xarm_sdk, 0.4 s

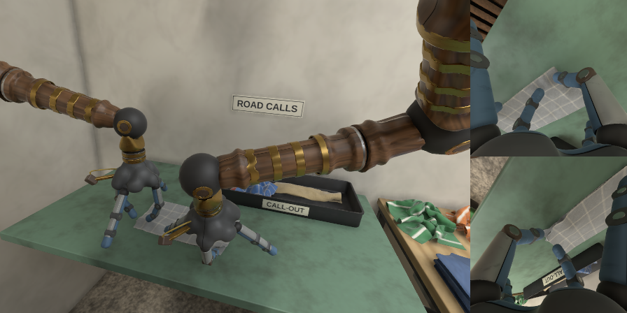R 434 -45 43, 44 2 -90, 90 4 44, 30, tips 0 -25 179, 140 0 163, 0 25 179, -146 0 158. L 465 210 48, 0 -1 -100, -4 100 -1, 31, tips 0 25 178, 142 0 161, 0 -26 178, -143 0 160. Base. Camera -42 -196 485, 90 22 -36, 26 -96 6
right.set_servo_cartesian([434.1, -45.0, 43.0, 154.1, 0.0, 92.3])
right.set_gripper_position(129)
right.move_thumb(0.0, -24.6, 178.8)
right.move_index(139.9, 0.2, 162.9)
right.move_middle(0.1, 24.6, 178.8)
right.move_ring(-145.8, 0.0, 157.6)
left.set_servo_cartesian([464.6, 210.0, 47.6, -179.6, 0.2, -177.9])
left.set_gripper_position(136)
left.move_thumb(0.0, 24.9, 178.4)
left.move_index(141.8, 0.1, 161.4)
left.move_middle(0.0, -26.0, 178.4)
left.move_ring(-143.5, -0.1, 159.5)
base.move(0.0, 0.0, 0.0)

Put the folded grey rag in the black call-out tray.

right.set_servo_cartesian([428.4, -47.1, 52.8, 155.4, 1.4, 94.4])
right.set_gripper_position(131)
right.move_thumb(0.0, -24.8, 178.8)
right.move_index(141.8, 0.2, 160.8)
right.move_middle(0.1, 25.1, 178.9)
right.move_ring(-146.5, 0.0, 157.7)
left.set_servo_cartesian([463.8, 215.4, 61.9, -179.7, 0.1, -177.9])
left.set_gripper_position(164)
left.move_thumb(0.0, 29.0, 179.2)
left.move_index(145.8, 0.1, 157.4)
left.move_middle(0.0, -28.5, 179.2)
left.move_ring(-146.3, -0.1, 157.3)
